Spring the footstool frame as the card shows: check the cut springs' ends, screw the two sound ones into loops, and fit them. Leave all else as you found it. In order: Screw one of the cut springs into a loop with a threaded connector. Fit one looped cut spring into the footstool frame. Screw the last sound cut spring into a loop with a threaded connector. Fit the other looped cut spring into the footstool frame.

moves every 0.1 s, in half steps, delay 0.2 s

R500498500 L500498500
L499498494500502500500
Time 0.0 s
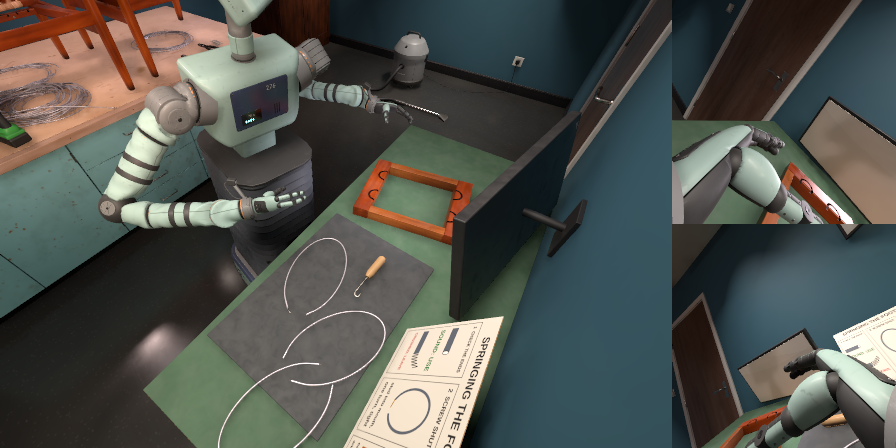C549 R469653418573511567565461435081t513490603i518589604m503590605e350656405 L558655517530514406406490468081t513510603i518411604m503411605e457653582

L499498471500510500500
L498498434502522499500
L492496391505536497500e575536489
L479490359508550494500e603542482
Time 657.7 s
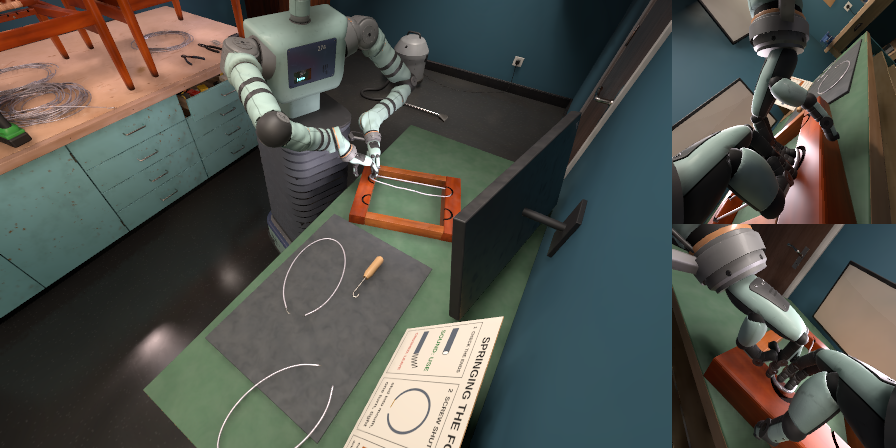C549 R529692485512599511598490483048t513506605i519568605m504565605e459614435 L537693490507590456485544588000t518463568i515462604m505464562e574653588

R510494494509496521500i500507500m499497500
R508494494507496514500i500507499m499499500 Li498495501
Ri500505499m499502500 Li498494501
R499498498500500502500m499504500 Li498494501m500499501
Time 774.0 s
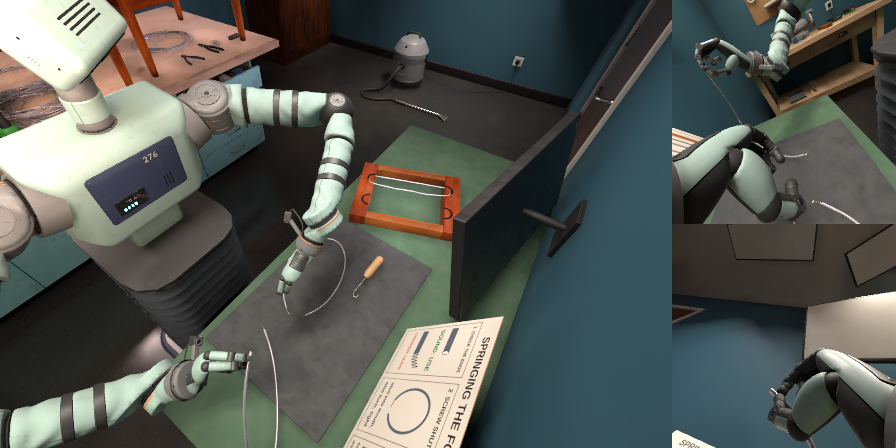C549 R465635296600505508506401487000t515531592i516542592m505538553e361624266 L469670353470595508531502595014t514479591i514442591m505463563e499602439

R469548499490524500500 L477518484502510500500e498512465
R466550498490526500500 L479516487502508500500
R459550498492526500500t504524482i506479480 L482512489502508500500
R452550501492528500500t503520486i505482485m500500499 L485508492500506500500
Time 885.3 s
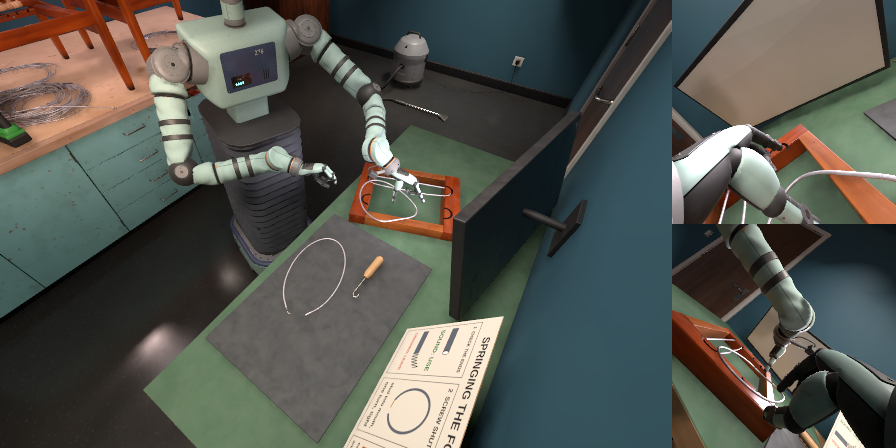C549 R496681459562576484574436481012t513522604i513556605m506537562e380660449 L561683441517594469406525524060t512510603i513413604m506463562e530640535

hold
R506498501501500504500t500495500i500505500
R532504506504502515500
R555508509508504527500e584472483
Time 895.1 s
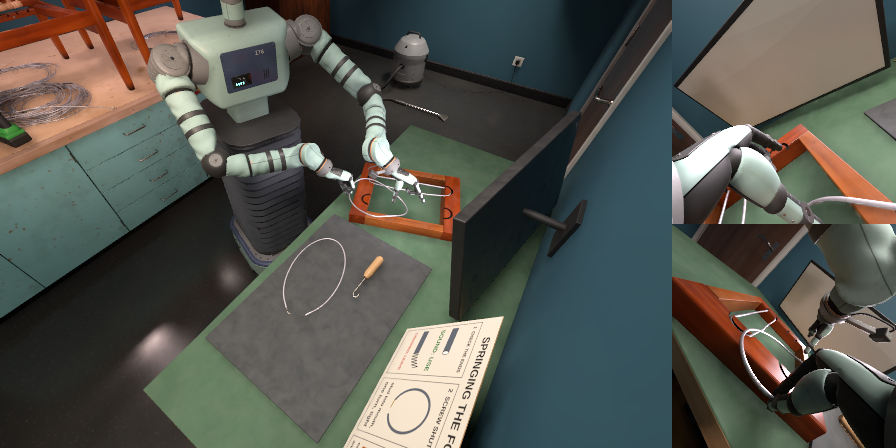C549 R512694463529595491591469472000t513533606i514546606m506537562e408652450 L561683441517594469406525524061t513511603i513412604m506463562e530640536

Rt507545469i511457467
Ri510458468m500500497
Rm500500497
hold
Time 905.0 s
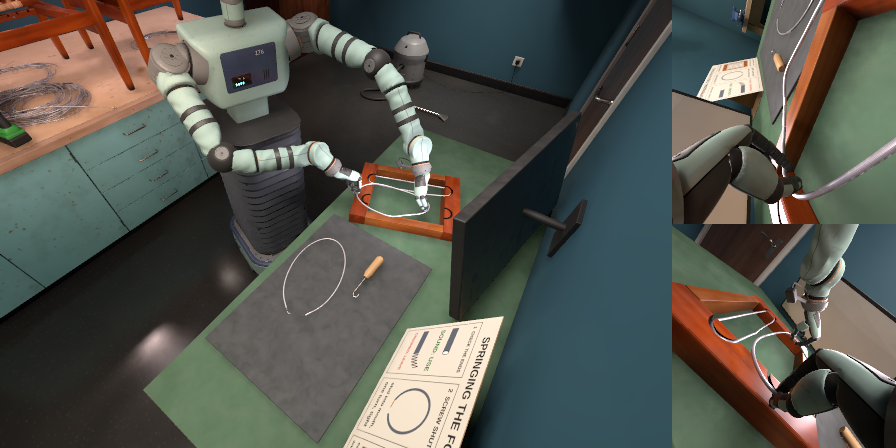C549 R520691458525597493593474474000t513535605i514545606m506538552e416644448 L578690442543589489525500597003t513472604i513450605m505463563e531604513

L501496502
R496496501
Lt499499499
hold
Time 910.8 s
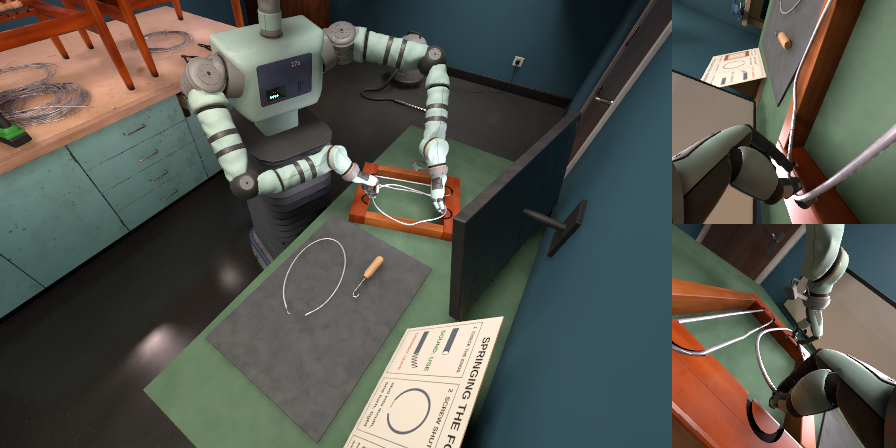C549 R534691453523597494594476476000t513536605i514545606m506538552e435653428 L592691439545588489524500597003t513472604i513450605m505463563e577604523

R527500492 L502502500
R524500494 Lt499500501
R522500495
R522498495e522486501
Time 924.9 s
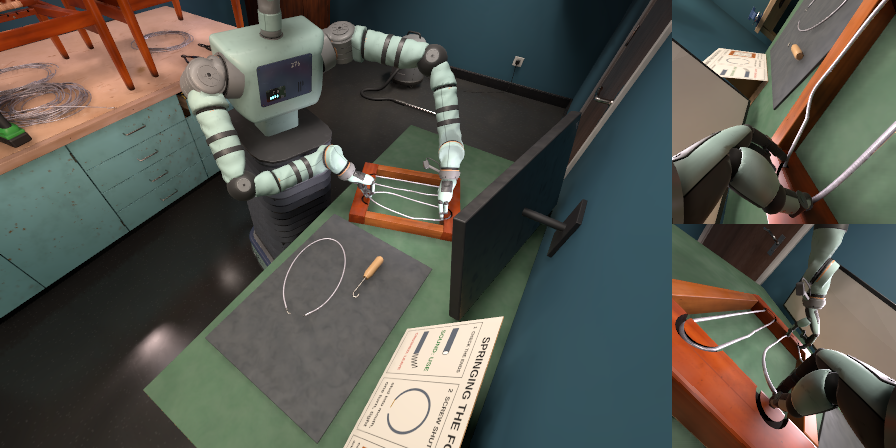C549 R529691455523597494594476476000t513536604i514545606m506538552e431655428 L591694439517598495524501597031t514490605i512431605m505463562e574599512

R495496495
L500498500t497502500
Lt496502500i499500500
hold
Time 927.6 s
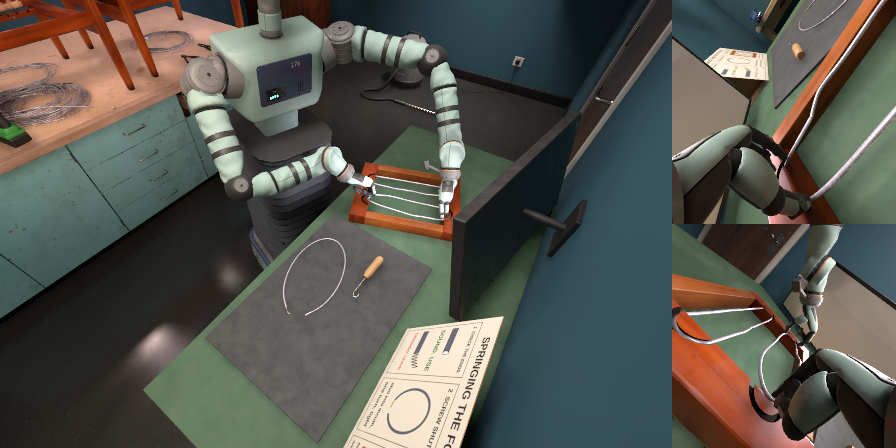C549 R529691453523597494594476476000t518537568i514540605m505536563e430655426 L592694439517598494524502597031t513491605i513431605m505463562e574599513

R496498501503498497500 Li500499500
R494500501506492491500
R492502500509488488500
R492504500512488486500
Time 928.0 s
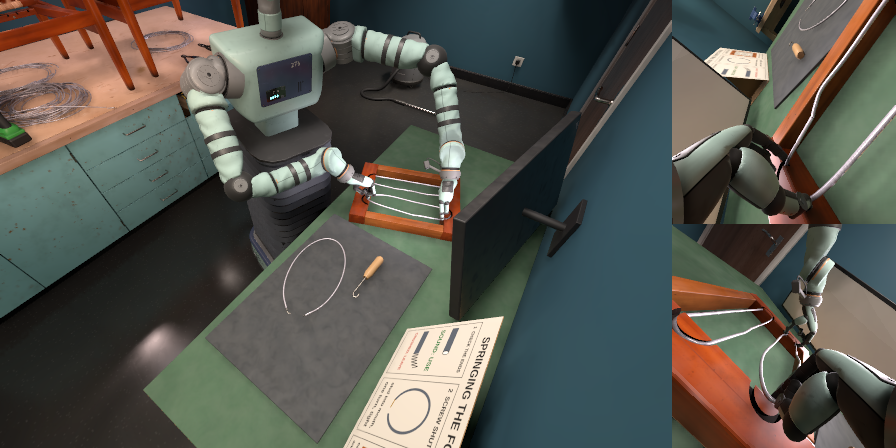C549 R529691453525597496594474477000t518537567i515539604m505536563e430655426 L592694439517598494524502597031t513491605i513431605m505463562e574599513

R492504498512490486500i501495498 Lt497500499
R494502499510490486500
R494500499507490489500 L498492501
L493480502
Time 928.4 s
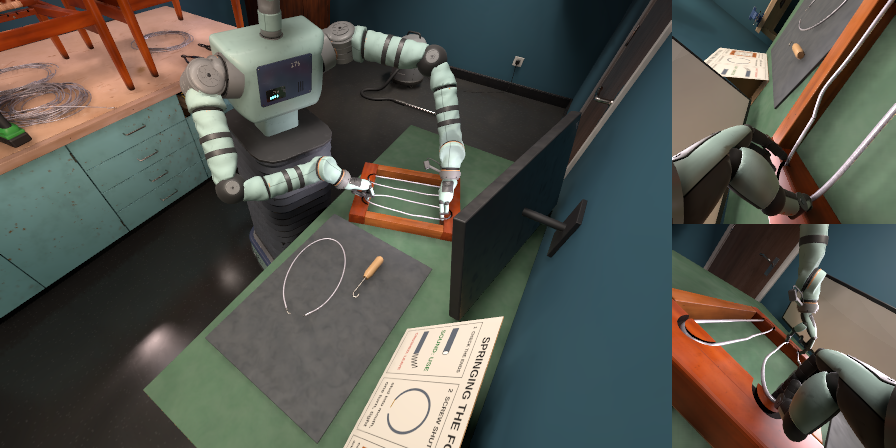C549 R528693453535594505593467483000t518537567i515539604m505536563e425654423 L592694439517598494524501597031t513491604i513430605m505463562e574599512

R496500501i500496498 L483472504503500503500
Re503492497 L471468507509498504500t499500500
L467464508511496505500t502500500
L467464508513496507500
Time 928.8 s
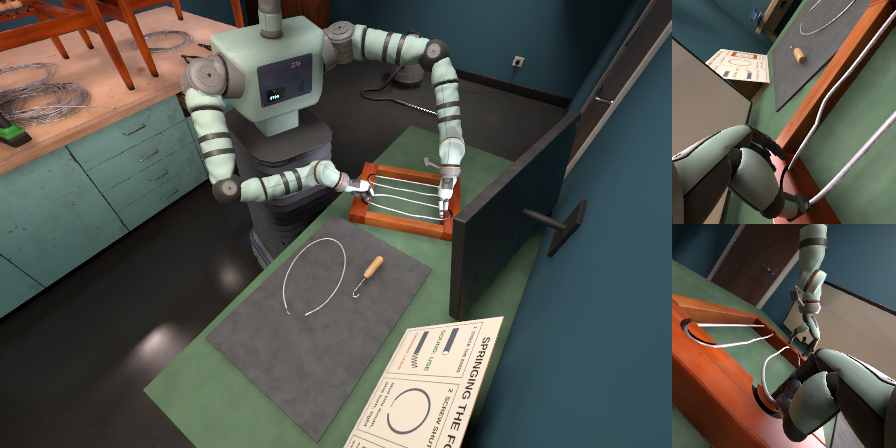C549 R528693453538592509592464485000t518537567i515539604m505536563e423653422 L589689440515599497523499597031t510491604i513430605m505463562e574593512

L475474508511496505500t502500501
hold
hold
hold
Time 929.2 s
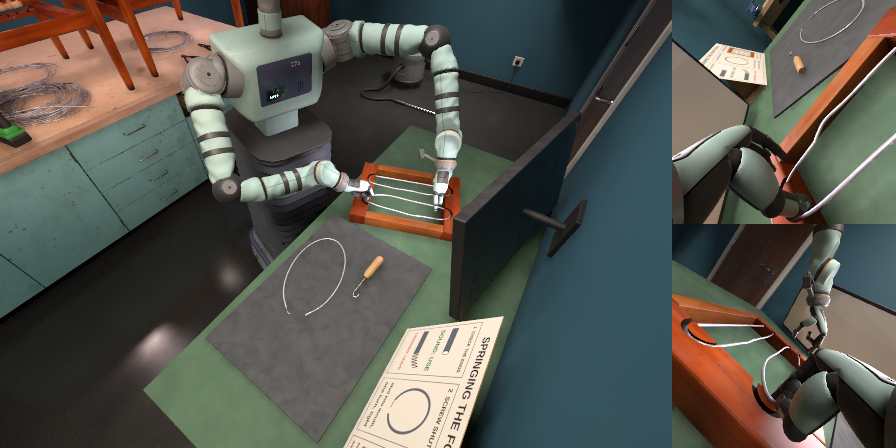C549 R528693453538592509592464485000t518537567i515539604m505536563e423653422 L584684441512599504521494598031t512491604i513430605m505463562e571585509

hold
Lt506498500i500496500m500500502
Ri500497499 Lt529483498i501483498m499499515
Lt544463486i504467490m498472540
Lt540445471i507459481m498427534
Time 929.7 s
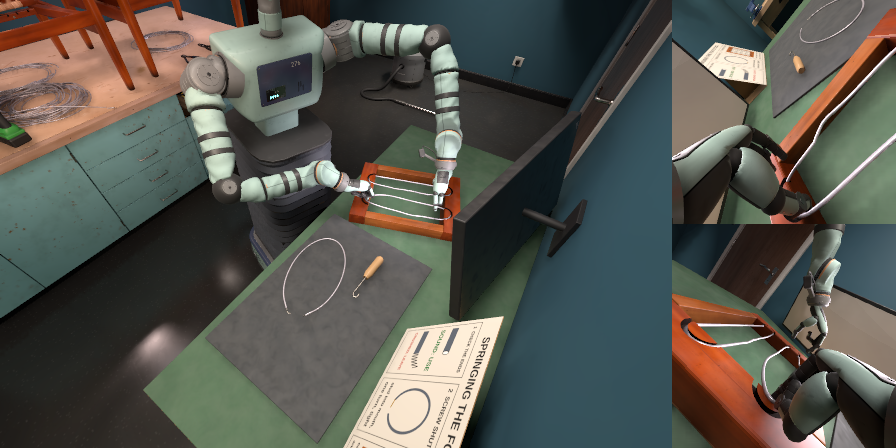C549 R528693453538592509592464485000t518537567i515539604m505536563e423653422 L584684441512599504521493598032t513491605i513430605m505463563e571584508

Ri500497499 Lt513439461i507471483m499412507
Lt492453468i506484488m500433484
Lt486473481i503492493m501477488
Ri500497498 Lt491490493i500499500m500497497
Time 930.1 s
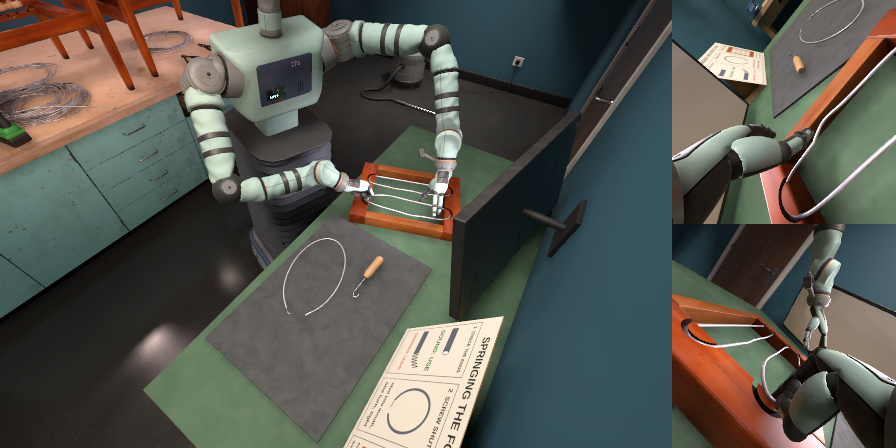C549 R528693453538592509592464485000t518537567i515539604m505536563e423653422 L584684441512599504521493598032t562440581i519389590m503402605e571584508

Ri500497498 Lt496505504i494520515m500519512
Ri500498499 Lt494519510i492548523m500562510
Ri500497498 Lt486531511i494568517m501579485
Lt476538502i498555506m502564462
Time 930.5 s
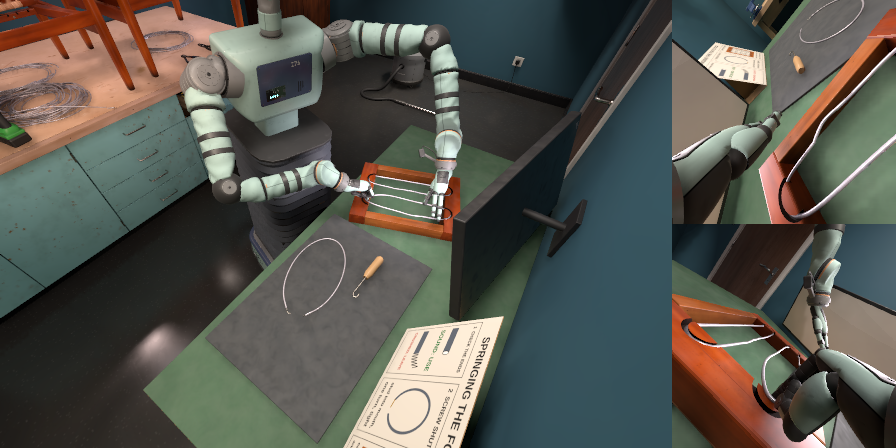C549 R528693453538592509592464485000t518537567i515539604m505536563e423653422 L584684441512599504521493598018t549415564i520387589m503381594e571584508

Lt476533496i501534498m502530464
Lt484520495i501511498m501507482
Lt491510498i500503499m500502494
Ri500498498 Lt496502498m500500496
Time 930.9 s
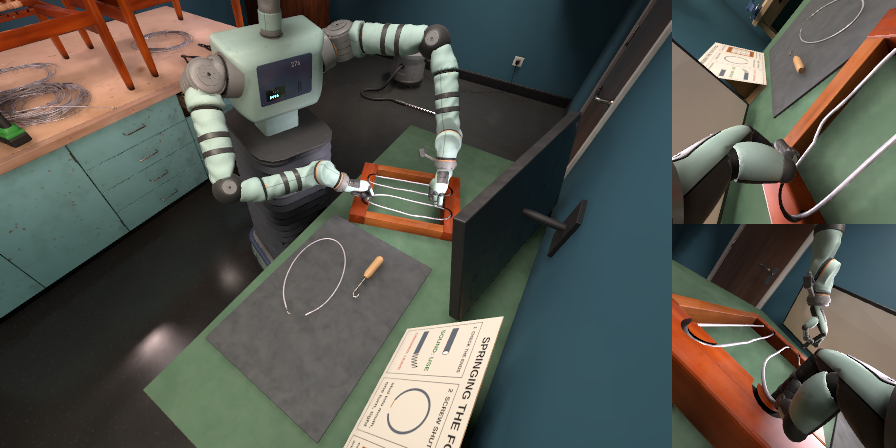C549 R528693453538592509592464485000t518537567i515539604m505536563e423653422 L584684441512599504521493598000t528452572i514453606m505462570e571584508

R496498501504500501500i500498499 L479496509491498504500t497502498i500504499
R496498499506498499500i500499499 L450496519477494509500m500500498
R496498499508496500500i500499499 L434496527470492511500
R496500499508496500500i500500499 L429496528467490510500t500501500
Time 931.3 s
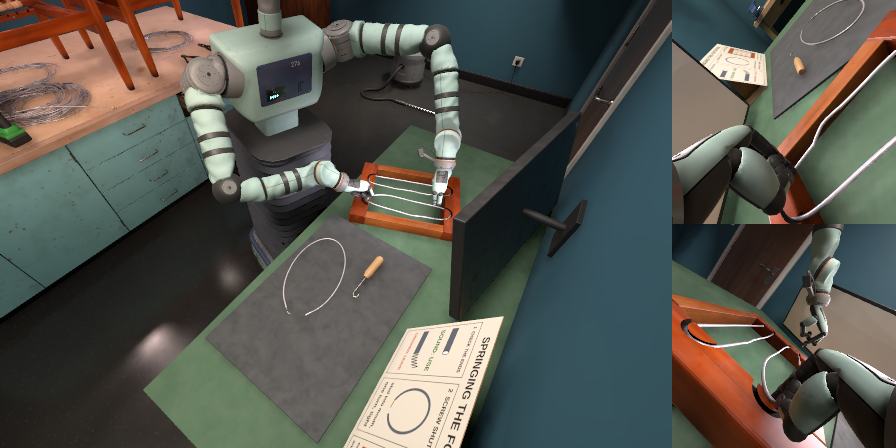C549 R528693453537592510592464485000t518537567i515539604m505536563e423653421 L583684442511599502520496598000t518461568i514457605m505463563e572585511

R496500499509496498500i500500499 L430496526467490510500
R495500497511494498500i500501499 L432496527467492510500e509588597
R495500497510494500500i500501500 L432498525466492512500e498594592
R497500497508496500500i500502500 L430498524464490512500e487598585
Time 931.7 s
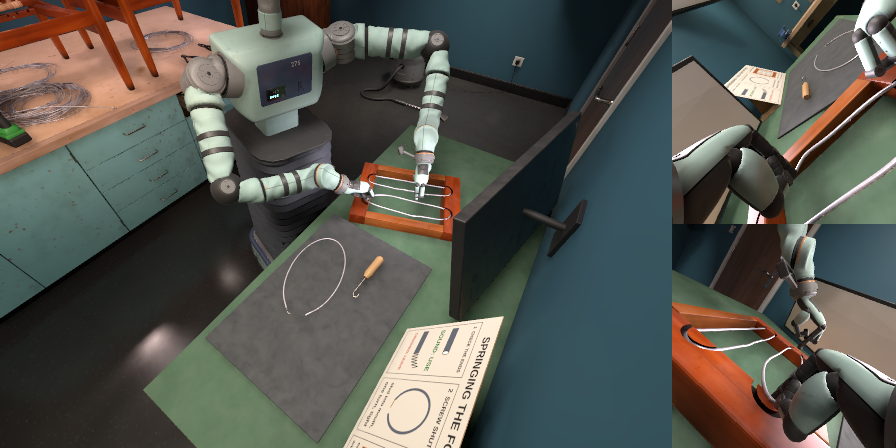C549 R528693453538591517592464485000t518537567i515539604m505536563e423651420 L567684447504598479513520597000t518463567i514460605m505463562e579597532

R496500499506498499500 L432500525469490509500e479590569
Ri499503500 L437502524474490504500e477578552
Ri499503500 L437508522477490501500e475570535
Ri499503500 L436510519480490499500e473568528
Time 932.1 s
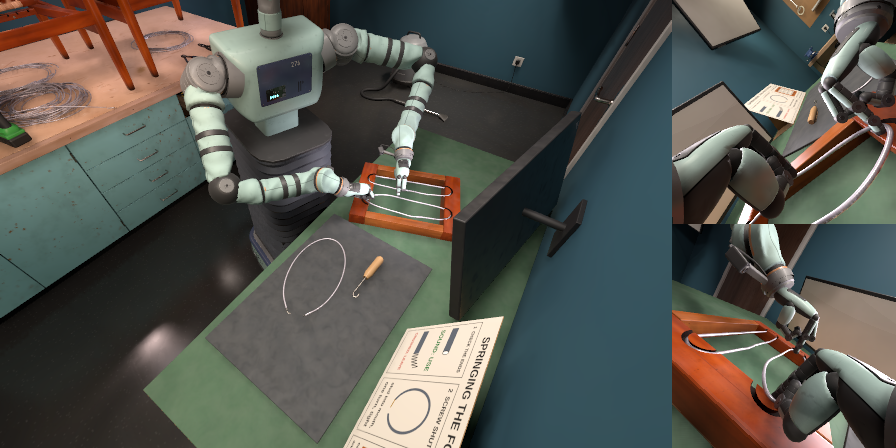C549 R528693452537590524593465486000t518537567i515540605m505536563e423648417 L553684451499590457504543590000t518463568i514460605m505463562e577616549

Ri499503500 L438508520482490500500e469568525
Ri499502500 L438508520481490502500e466566523
Ri499502500 L449508514484492500500e470554515
Ri499502500 L468508507490494500500
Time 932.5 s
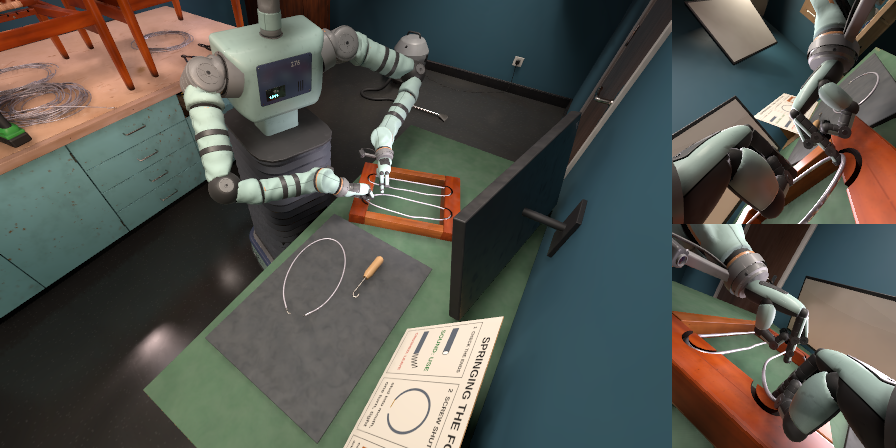C549 R528693452537590524593465486000t518537567i514542605m505536563e423648417 L539686456503583444497556583000t518463568i514460605m505463562e571630557

L479508503494496501500
L481508502496498499500
L485504501
L494500501498500500500
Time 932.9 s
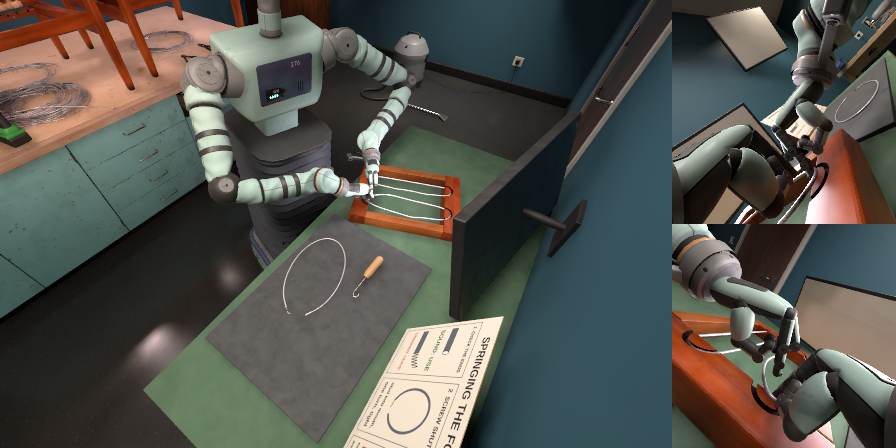C549 R528693452537590524593465486000t518537567i514543605m505536563e423648417 L532688457506577437492563577000t518463568i514460605m505463562e566639559

hold
hold
hold
R496498499 L498500500
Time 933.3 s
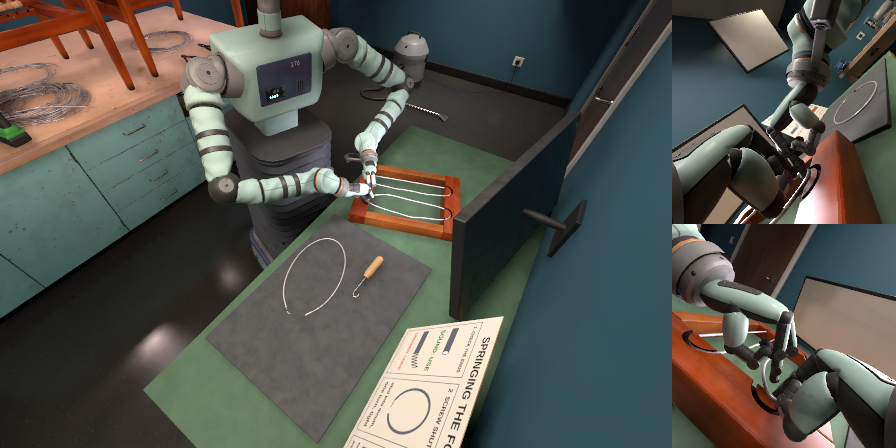C549 R528693452537590524593465486000t518537567i514543605m505536563e423648417 L530689457506576436492565576000t518463568i514460605m505463562e564641559

R494498499 L496502499
R494498501 L496502499
R494496501i500501499 L496502499
Ri500501499 L496504499
Ri500500499 L498504500
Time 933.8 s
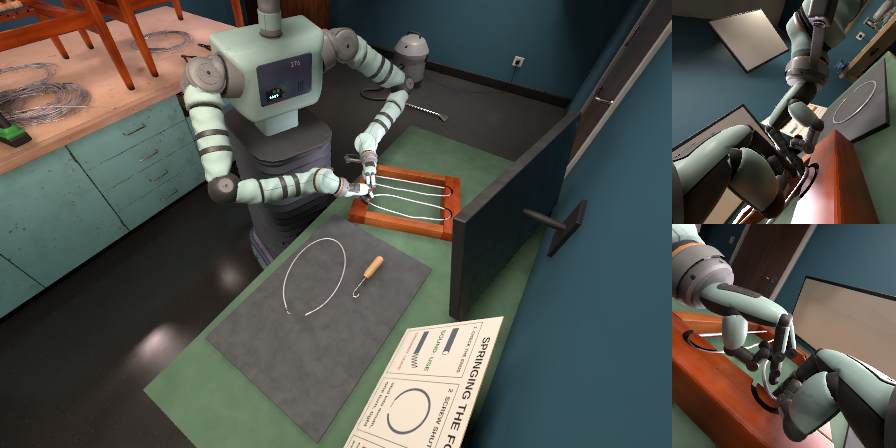C549 R528693452537590524593465486000t518537567i514544606m505536563e422648417 L530690457506576436492565576000t518463568i514460605m505463562e564642559

Ri500500499 L498502500
Ri500499499 L498502501
Ri500499499 L498504501
Ri500499499 L498504501
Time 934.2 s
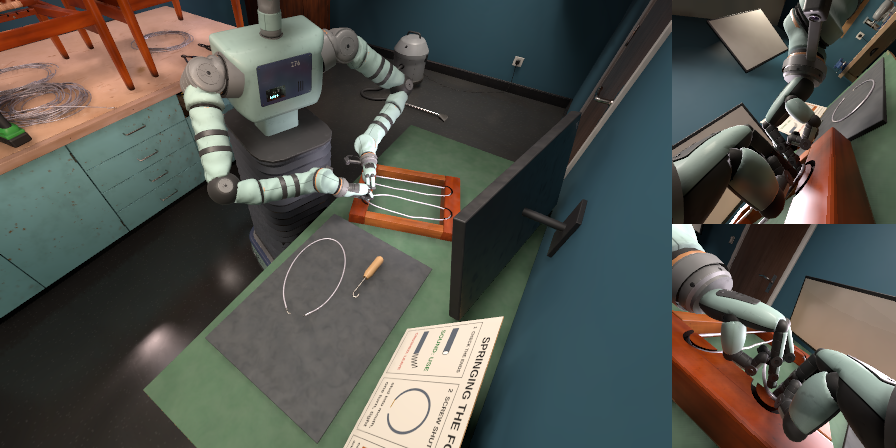C549 R527693452537590524593465486000t518537567i514544606m505536563e422648417 L530691457506576436492565576000t518463568i514460605m505463562e563643559

Ri500499499
Ri500498499
R496498499i500498499
Ri500498499
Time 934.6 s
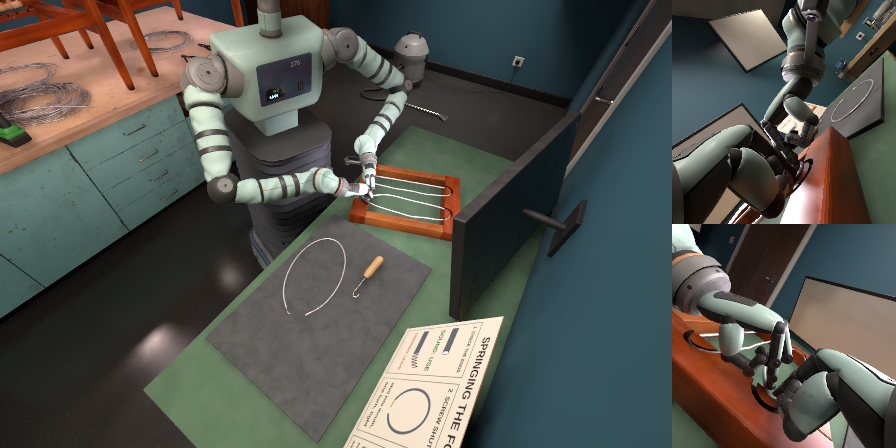C549 R527693452537590524593465486000t518537567i514544606m505536563e422648417 L530692457506576436492565576000t518463568i514459605m505463562e563643559

Ri500498498
Ri500497498 Li500502499
Ri500497498
R500496498501498504500i500497498
R505496497500496508500i500497498 Li501503499
R507496498500498508500i500497498 L498500500i501504499
R509496498500498508500i500499499
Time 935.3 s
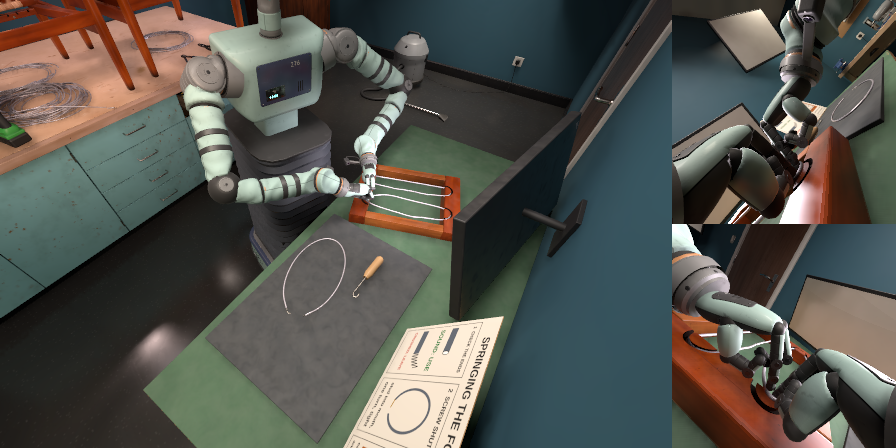C549 R528693452535590525594467487000t518537567i514542605m505536563e423647416 L530692457506576436492565576000t518463568i514458605m505463562e563643559

R509494498500496510500i500500499
R509494498499496512500 Li500504499
R511494497499496514500i500502500
R509492498497496512500i500501500
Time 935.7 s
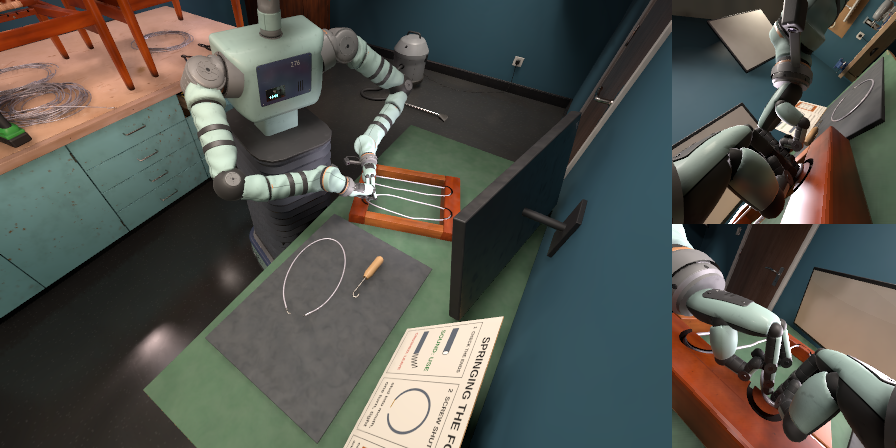C549 R530692452528593525596474489000t518537567i515539604m505536563e429642414 L530692457507576436492565576000t518463568i515459605m505463562e563643559

R504494499498498508500
Li501504499
Ri500501500
Ri500501500
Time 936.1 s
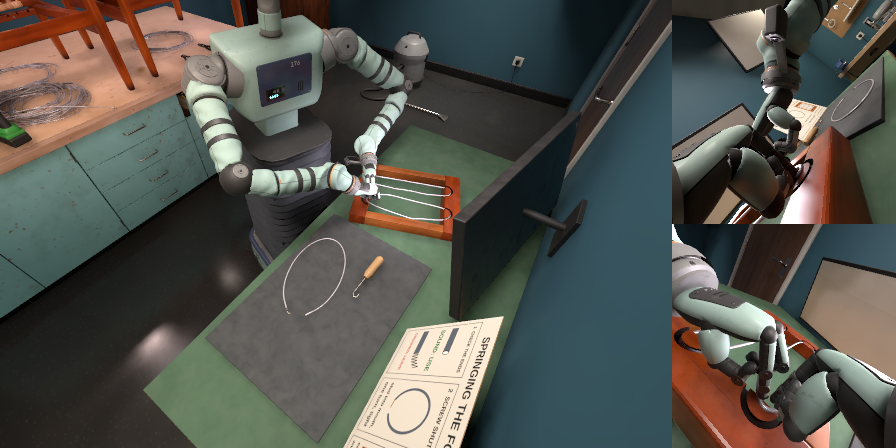C549 R532692451520595525598481491000t518537567i515538604m505536563e435635412 L530692457506576436492565576000t518463568i514459605m505463562e563643559

Ri500501500
Ri499500500
Ri499500500 Li500504499
R491498502i500501501
R487500503i500502501
R489500503
R491498504
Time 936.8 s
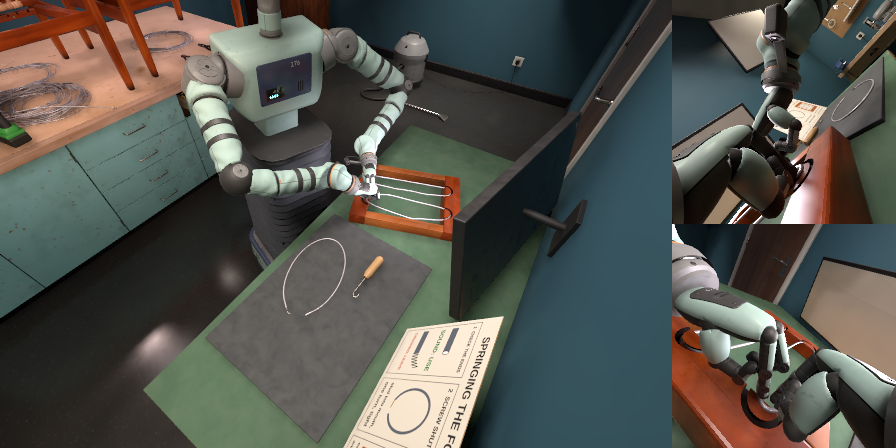C549 R531692451520595525598481492000t518537567i515538604m505536563e435635412 L530692457506576436492565576000t518463568i514459605m505463562e563643559

R491498504
R491498504
R489498502
R489498502i500499500 Li501505498
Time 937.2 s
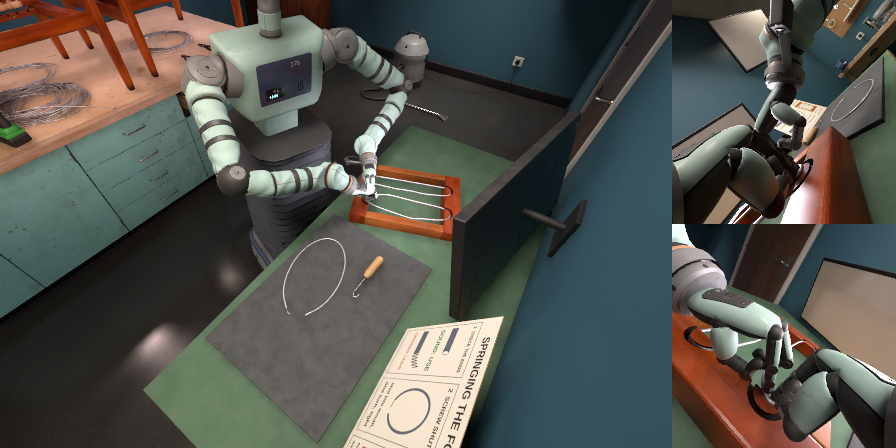C549 R529692452520595525598481492000t518537567i515540605m505536563e433636412 L530692457506576436492565576000t518463568i514459605m505463562e563643559

R493498502 L498498501
Ri500496499 L498494500
L498490500i501506498
Ri500495498 L499488504502500500500i500504499
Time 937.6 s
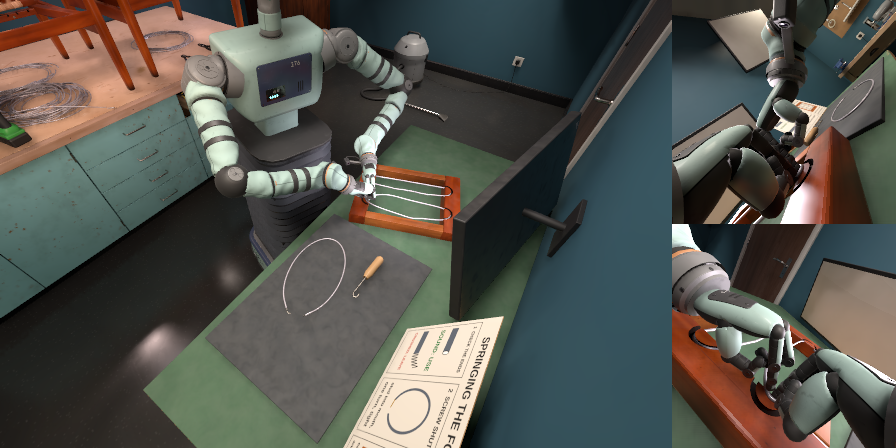C549 R528692452520595525598481491000t518537567i514544606m505536563e432636411 L530692457506576436492565576000t518463568i514459605m505463562e563643559

R495498503496502499500i501494498 L498486518508500500500i500501500
R495498505494506501500 L498486533514500501500i500499500
R495498505494506501500i501495498 L495496538516500502500e516468510
R495498505492506500500i500496499 L494508534516500500500i499497501
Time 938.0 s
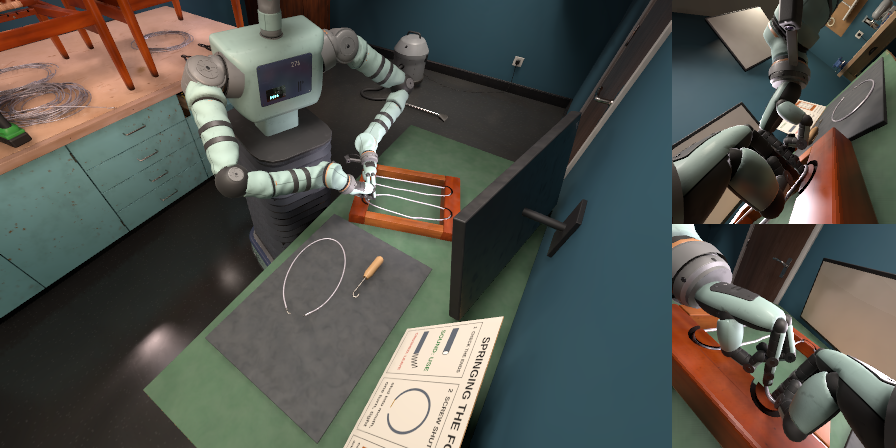C549 R528692452521595523598481491000t518537567i514542605m505536563e432637412 L530690459506578438492562578000t518463568i515463603m505463562e564641560

R495498505492506500500 L497508520510500500500
R495498505494506501500 L496506507504500501500
R495498503496504501500i501495498 L497506503
L498504501
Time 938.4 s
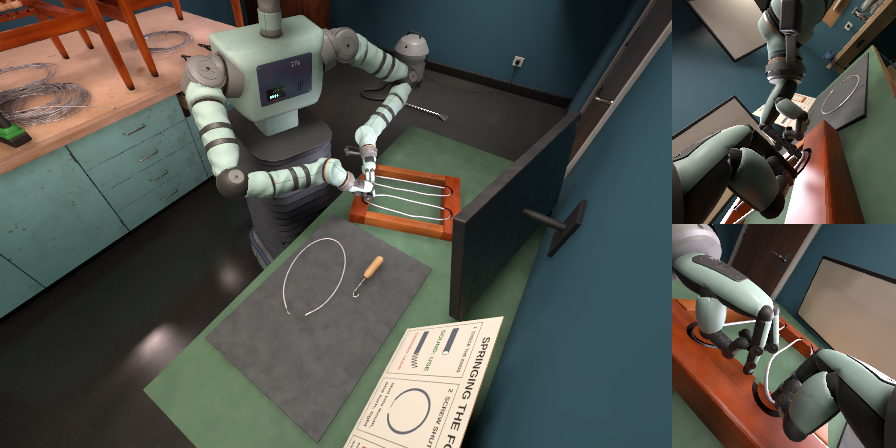C549 R528692453521596517597481487000t518537567i514541605m505536563e431640414 L530691466505584447491554584000t518463568i515461604m505463562e567636562

Ri501494498 L498504501
L497504503
Ri501494498
Ri501493497
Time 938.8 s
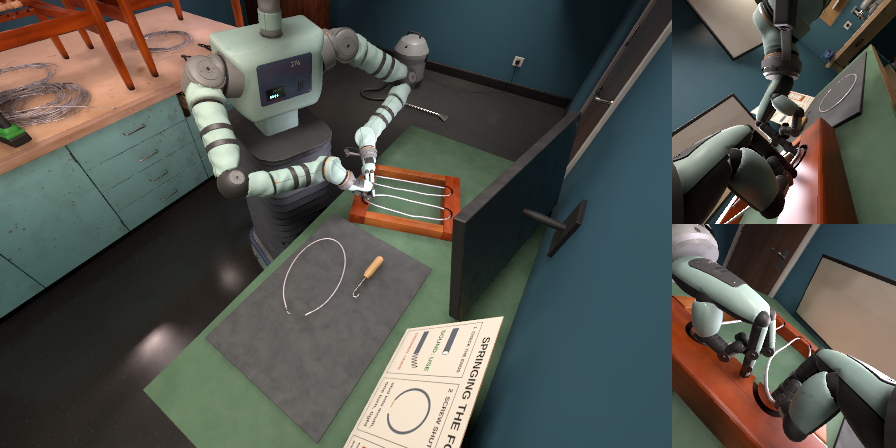C549 R528692453521597515597481486000t518537567i514542605m505536563e431641414 L530693466505585447491553584000t518463568i514460605m505463562e566637562

hold
Ri501493497
Li500502499
Ri501491497
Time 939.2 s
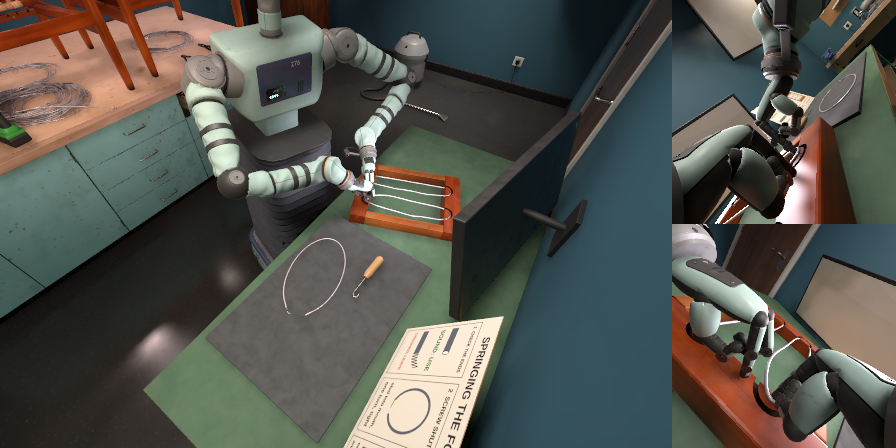C549 R528692453521597515597481486000t518537567i514541605m505536563e431641414 L530693466505585447491553584000t518463568i514459605m505463562e566637562

Li501503499
R495500503498500500500i501492497 L498504500i500501500
R495498503496502501500 L498506501
R493498502496502501500 L497508503i500502499
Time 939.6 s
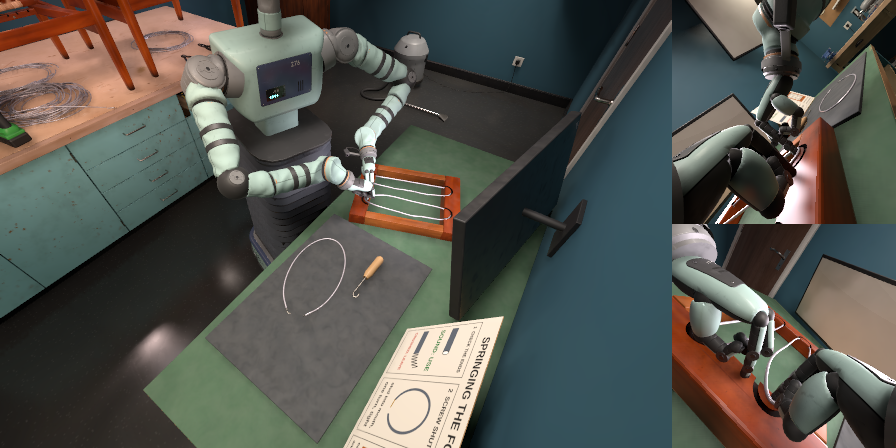C549 R528692453521597515597481486000t518537567i514540605m505536563e431641414 L530693466505585447491553584000t518463568i514459605m505463562e566637562

R493498502496502501500 L500508502i501504499
R493498504496504501500
R493498504496504501500 Li501507498
R491498504494504501500 Li501506498
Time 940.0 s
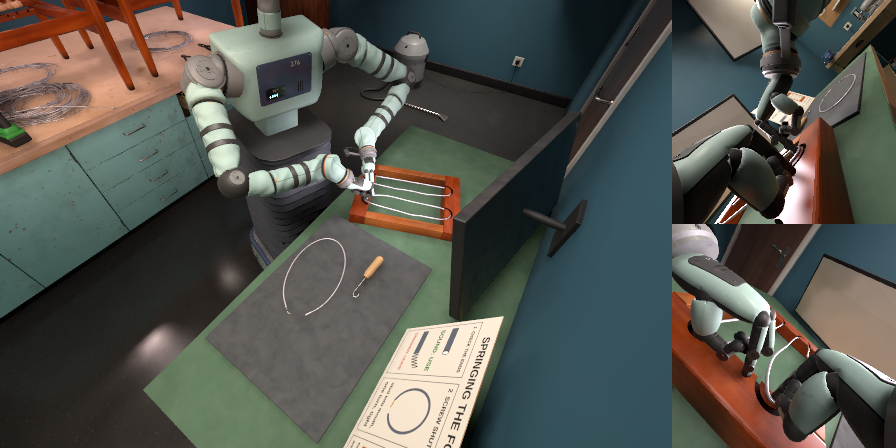C549 R527692454521597511597481485000t518537567i514541605m505536563e432642415 L530693467505584446491554584000t518463568i514457606m505463562e566637563

R490498506494504501500i502491497 Li501507498
R490498506496504501500i502490496
R490498506496504501500i502489496
R490500506494506501500i501488496 Li501507497
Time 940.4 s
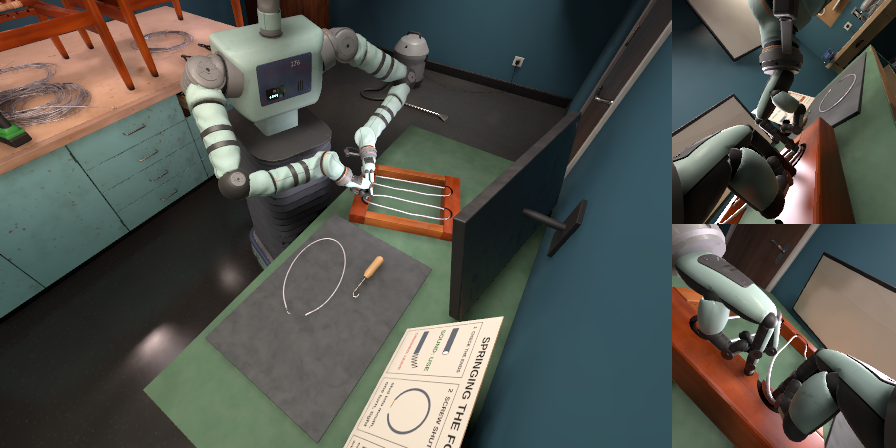C549 R526692454521598506597480483000t518537567i514543605m505536563e431644417 L530693467505584446491554584000t518463568i514458605m505463562e566637563

R490500506493506502500 Li501508497
R488498505495504503500i502488495
R488498505496504501500i503486495 Li501508497
hold
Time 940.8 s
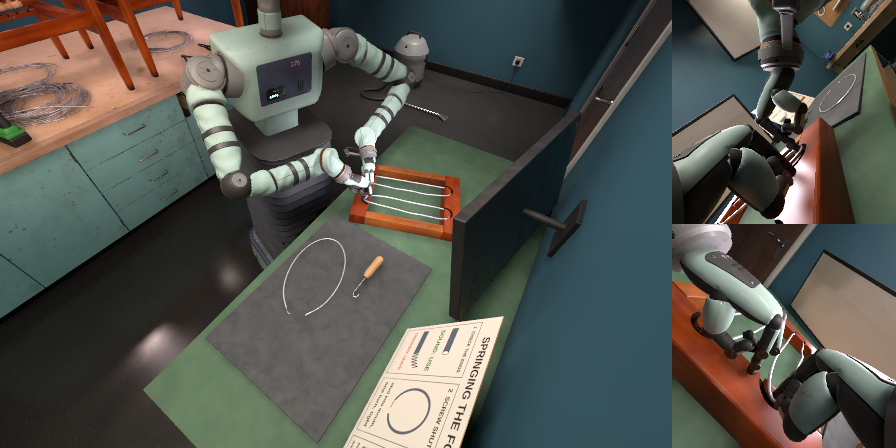C549 R525692455520598501596480480000t518537567i514544606m505536563e431646418 L530693467505584446491554584000t518463568i514457605m505463562e566637563

Ri503483493 Li501508497
R493500502i503482493
Ri503481492 Li501509497
Ri503481492
Ri503481491 Li502510496
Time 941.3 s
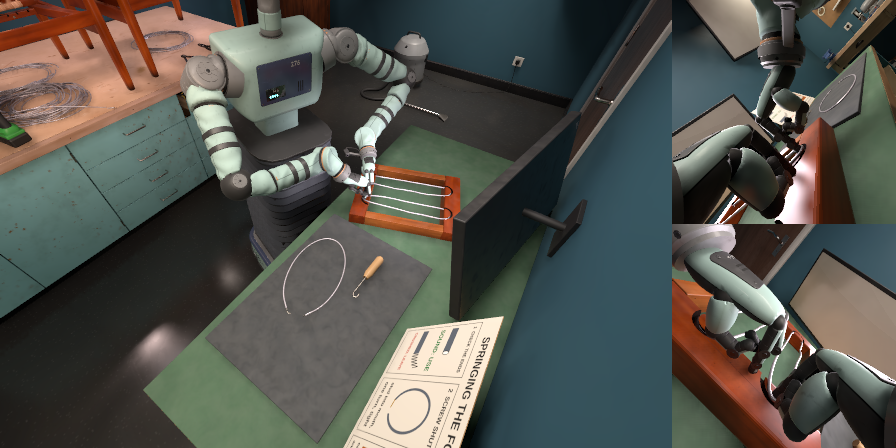C549 R525692455520598499596480478000t518537567i515544606m505536563e431647419 L530693467505584446491554584000t518463568i514458605m505463562e566637563

Ri504480491
R491500504 Li502510496
R486500505498502500500
R486502505496502499500i505480491 Li501510496
R487502503498502500500
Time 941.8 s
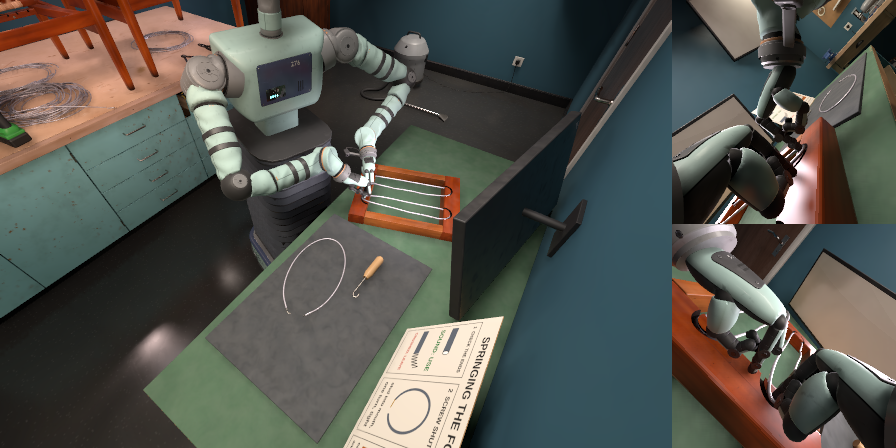C549 R525692455520598499596480478000t518537567i514543605m505536563e431647419 L530693467505584446491554584000t518463568i515459605m505463562e566637563

R487504503499502498500i505479490e494504501
R489508503498500493500i505479490
R489508503498500491500
R489512503498500493500
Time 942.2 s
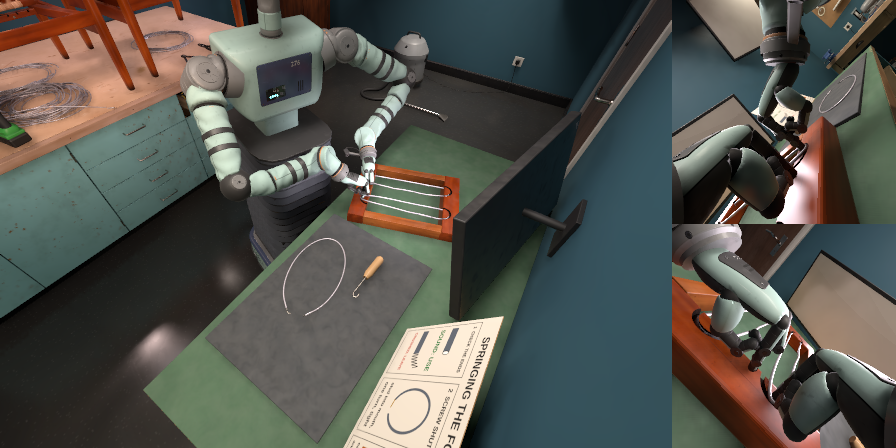C549 R524692456522597497595477477000t518537567i514542605m505536563e430648420 L529693467505584446491554584000t518463568i515461604m505463562e566637563

R489512503496500491500 Li501507497
R487514503497500487500
R489516502497500485500i505480490
R489516502497500487500 Li501507497
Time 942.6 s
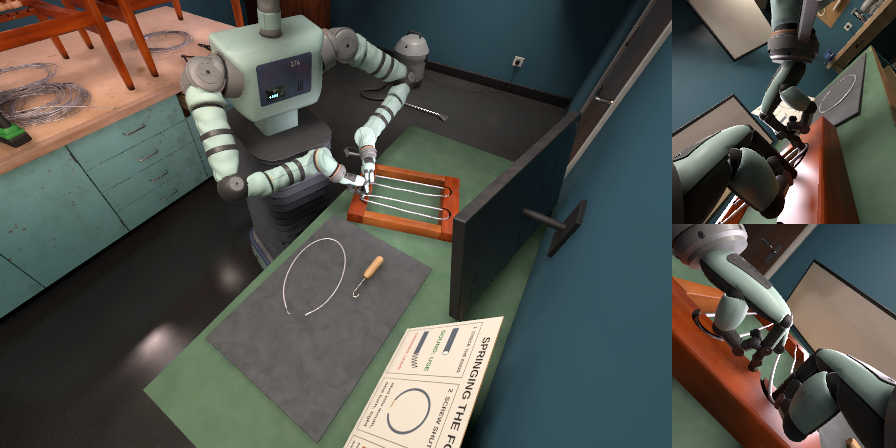C549 R523693456530595494592469478000t518537567i514541605m505536563e427651421 L529693467505584446491554584000t518463568i515461604m505463562e566637563

R487518503497500487500
R489518503497500487500i505479489
R489518502498500493500 Li501507497
hold
